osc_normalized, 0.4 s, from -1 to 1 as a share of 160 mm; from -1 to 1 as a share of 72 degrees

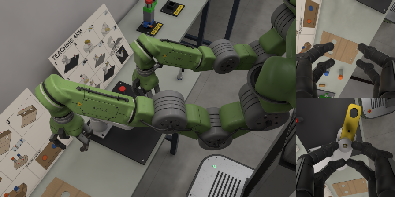R 467 164 236, 0 0 -100, -97 25 0, 21, tips 18 -19 146, 18 18 146, -18 8 143, -18 -8 143. L 560 471 300, 0 0 -100, -94 -34 0, 43, tips 18 29 146, 18 -30 147, -18 -30 147, -18 30 147. Base. Camera 133 787 1155, 28 -54 -80, -89 -46 0

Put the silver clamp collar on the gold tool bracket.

[-0.004, 0.015, -0.013, 0.001, -0.001, -0.006, 0.90, 0.000, 0.000, 0.000, 0.000, 0.006, 0.006, 0.000, 0.000, 0.000, 0.000, -0.008, 0.006, 0.002, -0.003, 0.000, 0.000, 0.000, 0.000, 0.31, 0.000, 0.000, 0.000, 0.000, 0.000, 0.000, 0.000, 0.000, 0.000, 0.000, 0.000, 0.000, 0.000, 0.000, 0.000]
